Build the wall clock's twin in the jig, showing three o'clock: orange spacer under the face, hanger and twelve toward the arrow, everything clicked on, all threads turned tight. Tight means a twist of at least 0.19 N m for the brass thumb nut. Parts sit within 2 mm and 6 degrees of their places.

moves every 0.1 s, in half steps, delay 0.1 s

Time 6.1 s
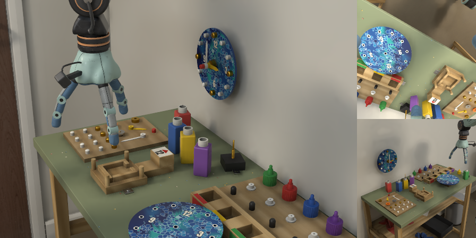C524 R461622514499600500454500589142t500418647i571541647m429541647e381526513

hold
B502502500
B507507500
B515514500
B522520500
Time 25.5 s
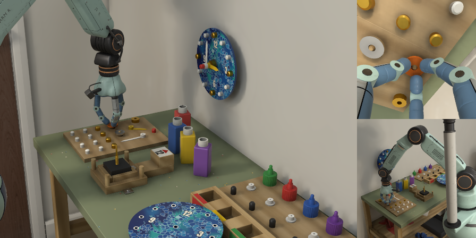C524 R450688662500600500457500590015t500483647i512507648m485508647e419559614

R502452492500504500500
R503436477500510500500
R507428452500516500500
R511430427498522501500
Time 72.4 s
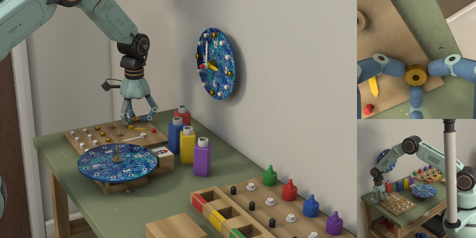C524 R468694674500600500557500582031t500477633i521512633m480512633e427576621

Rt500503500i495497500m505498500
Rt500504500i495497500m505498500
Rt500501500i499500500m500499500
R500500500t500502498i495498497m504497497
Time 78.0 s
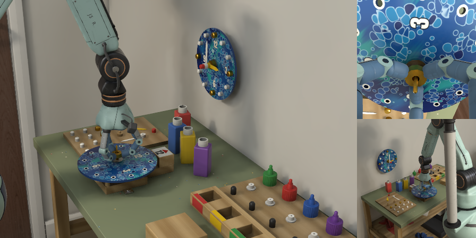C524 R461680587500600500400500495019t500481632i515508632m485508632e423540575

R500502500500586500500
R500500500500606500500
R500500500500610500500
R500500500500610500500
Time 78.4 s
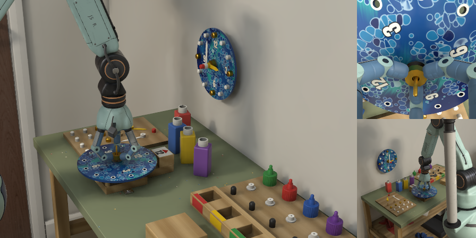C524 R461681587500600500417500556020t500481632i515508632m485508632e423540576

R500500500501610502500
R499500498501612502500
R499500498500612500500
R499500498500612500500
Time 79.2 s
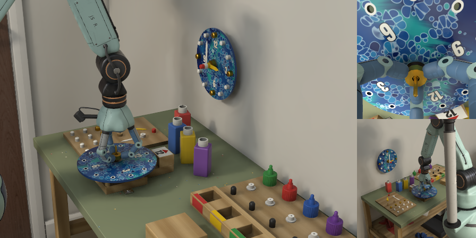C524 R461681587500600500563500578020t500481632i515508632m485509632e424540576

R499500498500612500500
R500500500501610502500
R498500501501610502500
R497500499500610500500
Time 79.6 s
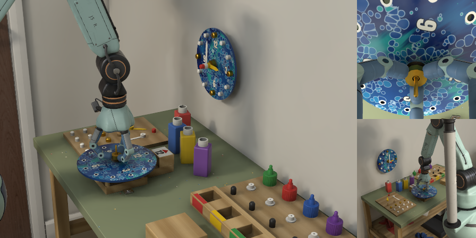C524 R461681587500600500599500516020t500481632i515508632m485509632e424540576

R497500499500612500500
R500500500500612500500
R500500500500610500500
R500500500502610499500
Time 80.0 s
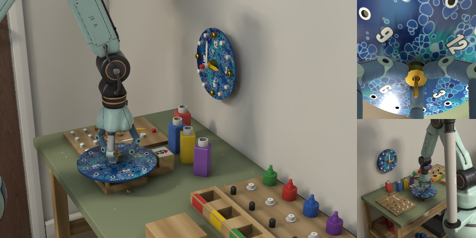C524 R461681587499600500571500430020t500481632i516508632m485509632e424540576

R500500500502610499500
R500500500500610500500
R500500500500612500500
R500500500500612500500
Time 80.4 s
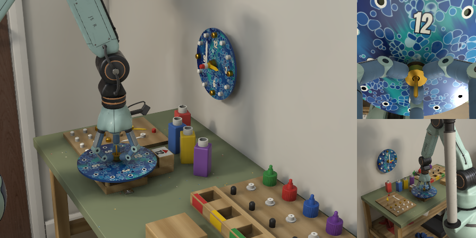C524 R461681587500600500507500400020t500481632i516508632m485509632e424540576

R500500500500610500500
R500500500500610500500
R500500500500604500500
R500500500500566500500
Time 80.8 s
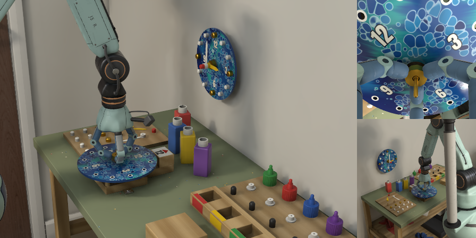C524 R461681587500600500424500435020t500481632i516508632m485509632e424540576

R502500499500524500500
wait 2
Rt500504498i491496495m507496496
Rt500501499i497498498m503499498
Rt500499500i501500500m499501500
R500500500t500497500i503502500m498502500
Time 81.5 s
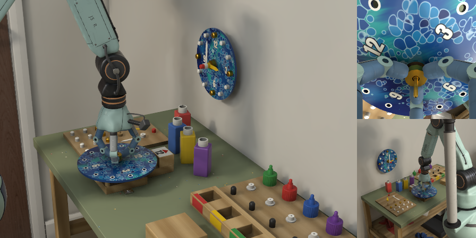C524 R461681587500600500413500451021t500480632i516508632m485509632e424540576

Rt500495500i504502500m496502500
hold
Rt500499500i503502500m497502500
hold
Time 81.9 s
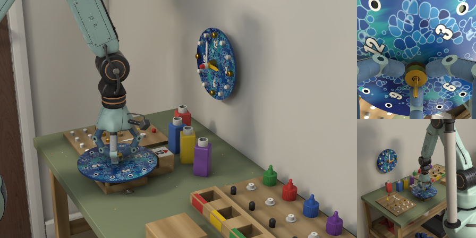C524 R461681587500600500413500451030t500475632i520510632m481511632e424540576

R500500500500492500500m498501500
R500500500500454500500i501501500
R500500500500412500500t500499500
R500498500500394500500
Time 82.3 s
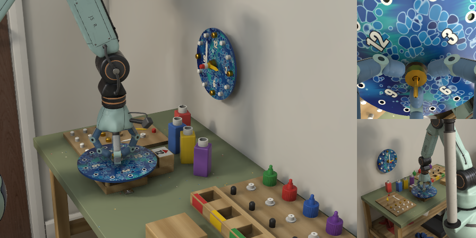C524 R461681587500600500427500431032t500476632i521512632m479512632e424540576

R500498500500390500500
R500500500500388500500
R500500500500390500500
R500500500500390500500
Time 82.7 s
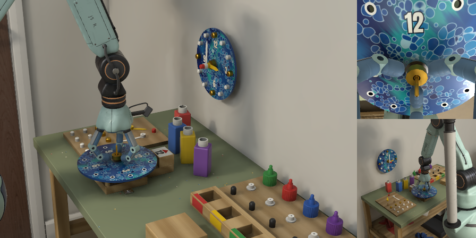C524 R461681587500600500501500400033t500475632i521512632m479512632e424540576

R500500500500390500500
R500500500500388500500
R500498500500388500500
R500498500499390498500
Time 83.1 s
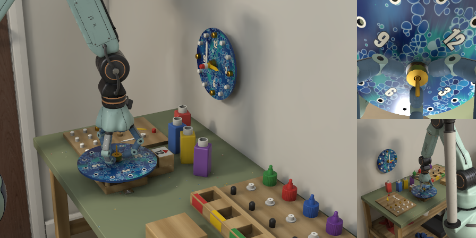C524 R461681587500600500574500433033t500475632i521512632m479512632e424540576

R500500500499390498500
R498500501498390501500
R500500500498388501500
R500500500500388500500
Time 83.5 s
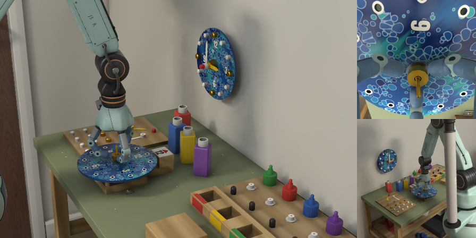C524 R461680587500600500600500510033t500475632i521512632m479512632e423540576

R500500500500390500500
R500498500500390500500
R500498500500390500500
R500500500499390498500
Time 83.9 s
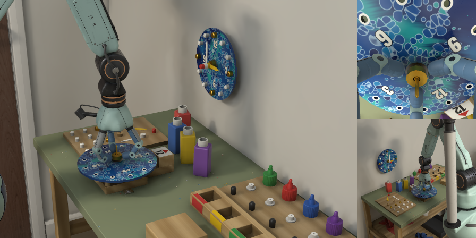C524 R461680587500600500560500580033t500475632i521512632m479512632e423540576

R500500500497390499500
R500500500498390501500
R500500500500388500500
R500498500500390500500
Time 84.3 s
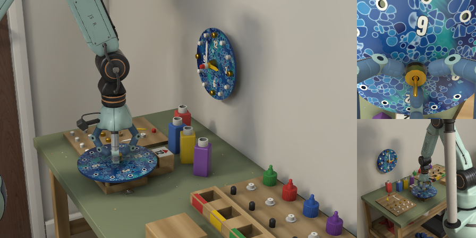C524 R461680587500600500482500598033t500475632i521512632m479512632e423540576

R498498501500388500500
R498500501500388500500
R500500500499390498500
R500500500499388498500
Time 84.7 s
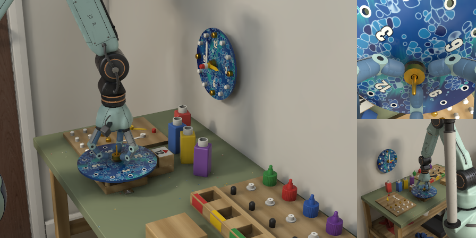C524 R461680587500600500421499561033t500475632i521512632m479512632e423540576

R500498500500396500500t500505500i496498500m504498500
R500500500500436500500
Ri496498500m504498500
Rt500503500i496498500m504498500
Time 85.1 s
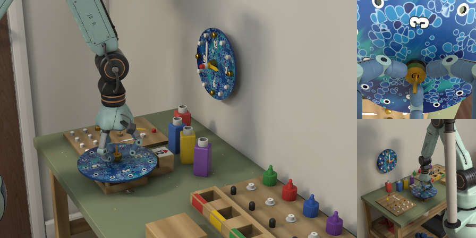C524 R461680587500600500400500496027t500479632i519511633m481511632e423540576

R499500498500500500500t500498500i496498500m504498500
Ri496498500m504498500
R500500500t500499500i499500500m500499500
Rt500504499i496498497m504498497
Rt500507497i492496494m508496494
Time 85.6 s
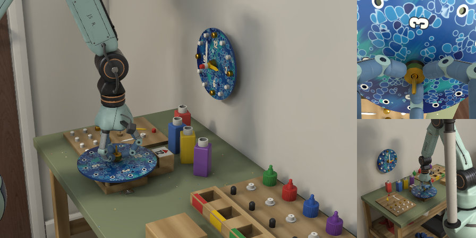C524 R461680587500600500400500495021t500479632i515509633m485509632e423540576

Rt500508496i490494493m510494493
R500500500500508500500i490494493
R500500500500546500500
R500500500500588500500
R500500500500608500500
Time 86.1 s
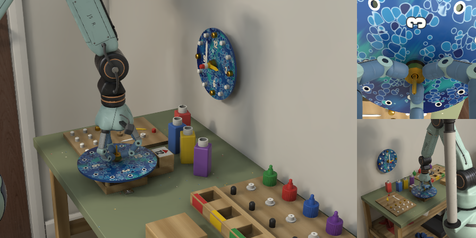C524 R461680587500600500400500509019t500481632i515508632m486509632e423540576

R500500500501608502500
R499500498501608502500
R499500498500610500500
R499500498500612500500
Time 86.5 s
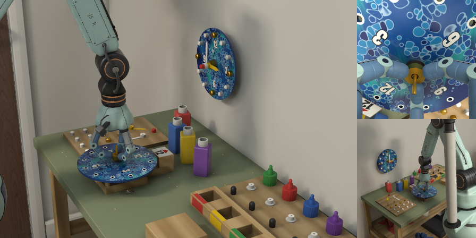C524 R461680587500600500438500578019t500481632i515508632m485509632e423540576

R499500498500612500500
R499500498501610502500
R497500499501610502500
R497500499500612500500
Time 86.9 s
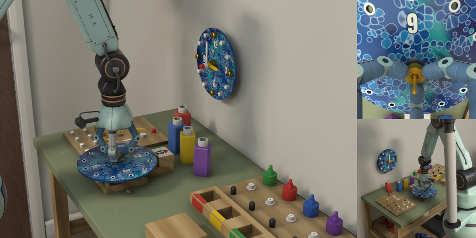C524 R461680587500600500516500599019t500481632i515508632m485509632e423540576

R496500498500610500500
R496502498501610502500
R496502500501612502500
R496502500500610500500
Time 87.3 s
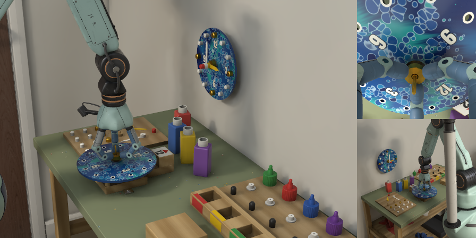C524 R461680587500600500584500555019t500481632i514509632m485509632e423540576

R496502500500610500500
R496502500501610502500
R497502499501612502500
R496502500500612500500i490495493
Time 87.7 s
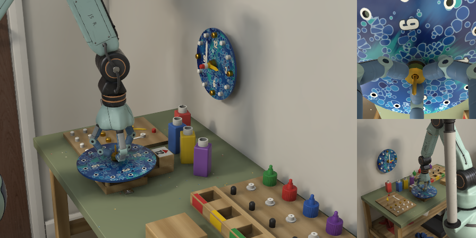C524 R461680587500600500599500486019t500481632i514509632m485509632e423540576

R496502500500612500500
R496502500500610500500
R498502501500610500500
R498502501500610500500
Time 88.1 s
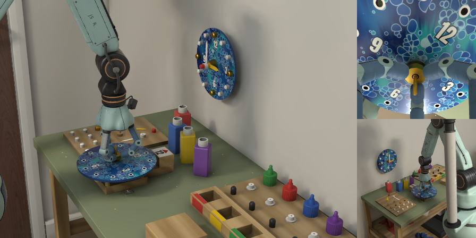C524 R461680587500600500547500412019t500481631i515509632m486510632e423540576

R498500501500610500500
R498500501502612499500
R498500501502612499500
R498502501500610500500
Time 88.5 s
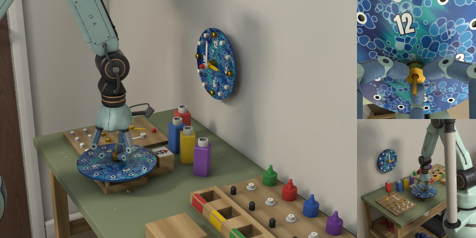C524 R461680587500600500467500406019t500481632i515509632m486509632e423540576

R498500501500602500500
R500500500500564500500
R500500500500524500500
R500500500500504500500
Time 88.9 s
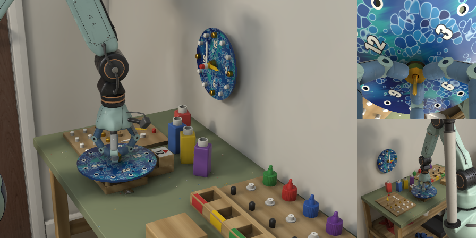C524 R461680587500600500416500445019t500481632i515509632m486509632e423540576

Ri489496493
Rt500505498i492497495m507495495
Rt500502499i497499498m503498498
Rt500499500i501500500m499501500
Rt500497500i503502500m497502500
Rt500495500i505502500m495503500
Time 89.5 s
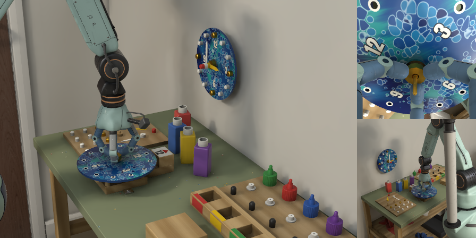C524 R461680587500600500414500449020t500481632i515509632m485510632e423540576

Ri504502500
Rt500498500i504502500m497501500
Rm498500500
R500500500500492500500
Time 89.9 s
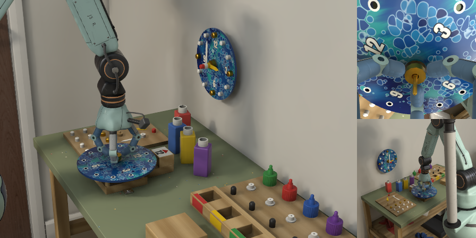C524 R461680587500600500414500449030t500476632i520512632m481512632e423540576

R500500500500454500500t500500501
R500500500500414500500
R500500500500394500500
R500500500500390500500
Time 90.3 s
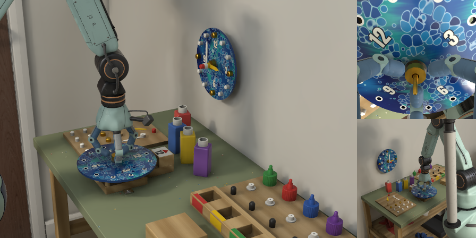C524 R461680587500600500428500431032t500476632i521512632m480512632e423540576

R500500500500390500500
R500500500500390500500
R500500500499388498500
R500500500499390498500
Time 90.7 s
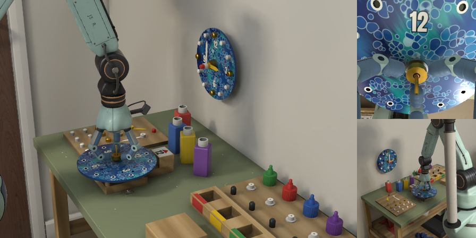C524 R461680587500600500502500400032t500476633i521512632m480512632e423540576

R500500500498390501500
R500500500498390501500
R501500502500390500500
R500500500500390500500
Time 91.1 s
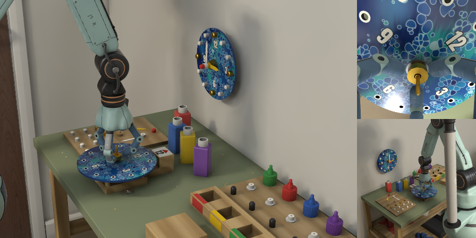C524 R461680587500600500575500434032t500476633i521512632m480512632e423540576

R500500500500390500500
R500500500500390500500
R500500500500390500500
R500500500500390500500
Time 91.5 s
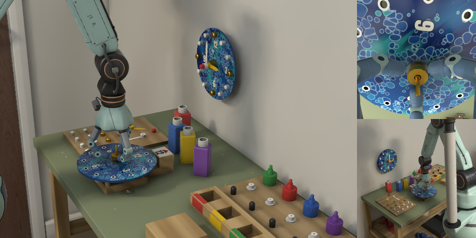C524 R461680587500600500599500510032t500476633i521512632m480512632e423540576

R500500500498388501500
R500500500497390499500
R500500500500390500500
R500500500500390500500
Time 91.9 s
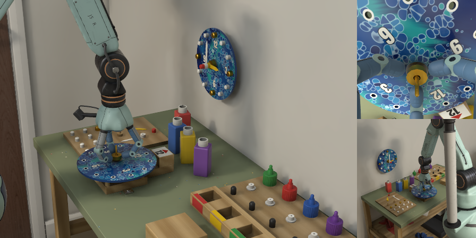C524 R461680587500600500551500586032t500476633i521512632m480512632e423540576

R500500500500390500500
R500500500500388500500
R500500500500388500500
R500500500499388498500
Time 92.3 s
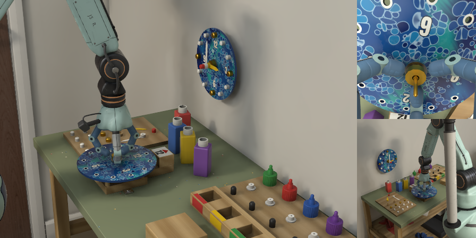C524 R461680587500600500472500596032t500476633i521512632m480512632e423540576

R500500500499390498500
R500500500500390500500
R500500500500390500500
R500500500500398500500
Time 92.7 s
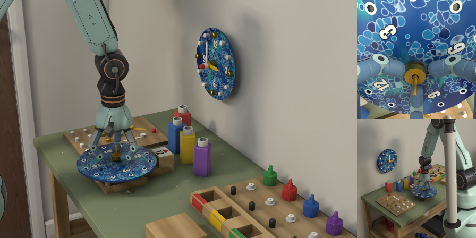C524 R461680587500600500410500544032t500476633i521512632m480512632e423540576

R500500500499436498500
R500500500499476498500
R500500500
Rt500505500i496497500m504498500
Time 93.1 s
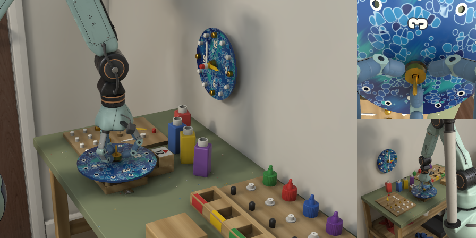C524 R461680587500600500400500496032t500476633i521512632m479512632e423540576

hold
Rt500505500i496498500m504498500
Rt500499500i496498500m504498500
Ri496498500m504498500
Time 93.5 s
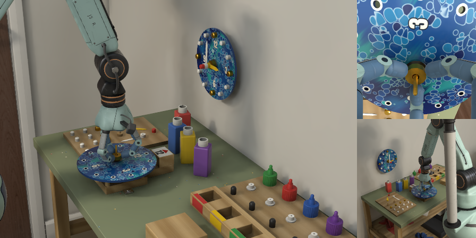C524 R461680587500600500400500496024t500480633i518510632m483510632e423540576

Ri496498500m499500500
Rt500502498i498499498m502499498
Rt500506497i494497495m506496496
R500502500500508500500t500507497i493496495m508496496
R500500500501546502500t500504499i495497497m506497497
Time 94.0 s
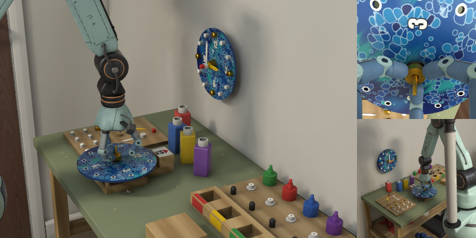C524 R461680587500600500400500497020t500480632i515508632m485509632e423540576

R500500500501586502500t500504498i493497496m506496496
R500502500500606500500t500505497i492497495m507495495
R500502500500612500500t500506497i491496495m508495495
R500500500500610500500t500507496i490495494m509494494
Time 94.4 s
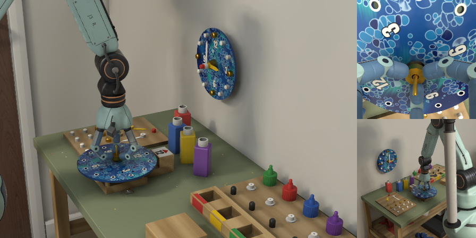C524 R461680587500600500418500557019t500481632i515508632m485509632e423540576

R499500498500610500500
R499502498501612502500
R499502498501612502500m510494493
R499502498500612500500
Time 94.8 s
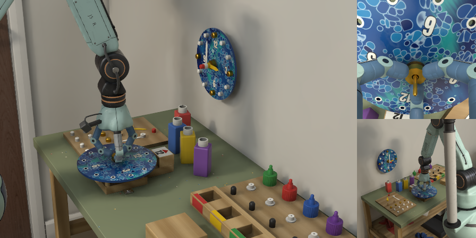C524 R461680587500600500486500599019t500481632i515508632m485509632e423540576

R499502498500610500500
R497500499500610500500
R497502499500612500500
R499502498502610499500
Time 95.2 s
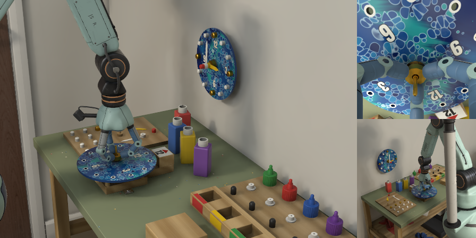C524 R461680587500600500564500577019t500481632i515508632m485509632e423540576

R497502499503610501500
R496502498501612502500
R496502498500610500500
R497502499500610500500
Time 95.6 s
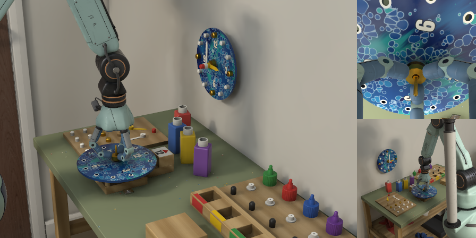C524 R461680587500600500600500505019t500481632i515509632m485510632e423540576

R497502499501612502500
R497502499501610502500i490496494
R496502500500610500500
R496502500500612500500
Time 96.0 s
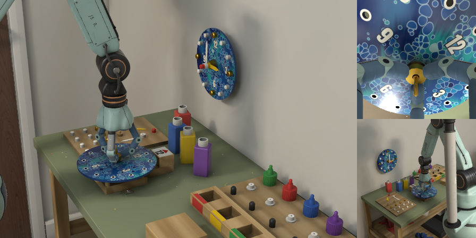C524 R461680587500600500571500430019t500481632i515509632m485510632e423540576

R497502499500610500500
R497502499500610500500
R497502499500610500500
R497502499500612500500
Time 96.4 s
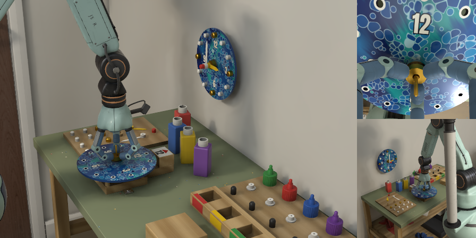C524 R461680587500600500497500400019t500481632i515509632m486510632e423540576

R497502499500612500500
R498502501502610499500
R498502501502604499500
R498502501500564500500
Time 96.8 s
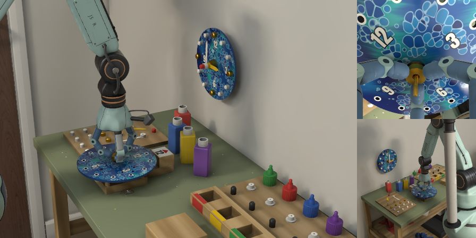C524 R461680587500600500431500427019t500481632i515509632m486510632e423540576

R498502501500524500500
Ri489497494
hold
Rt500505498i491498496m507495495
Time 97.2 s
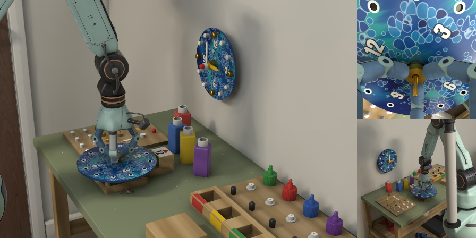C524 R461680587500600500413500450019t500481632i515509632m485509632e423540576

Rt500502499i497499498m503498498
Rt500499500i501500500m499500500
Rt500497500i503502500m497502500
Rt500495500i504503500m495503500
Rm496502500
Ri503502500
Rm498501500
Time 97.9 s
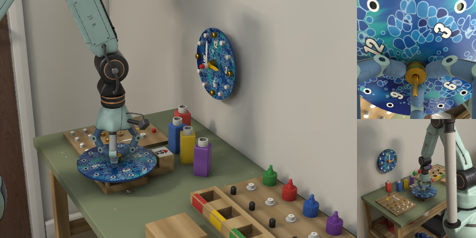C524 R461681587500600500413500450029t500476632i519511632m481512632e423540576

R500500500500492500500m498500501
R500500500500454500500t500500501
R500500500498414501500i500500501
R500500500498394501500
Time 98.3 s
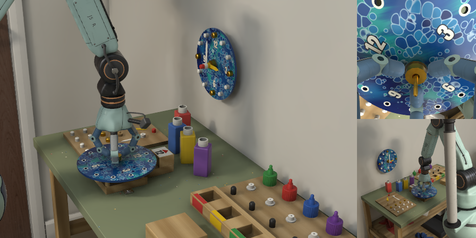C524 R461681587500600500421500438032t500476632i521512632m479512632e423540576

R500500500500390500500
R502500499500388500500
R502498499500388500500
R500500500500388500500
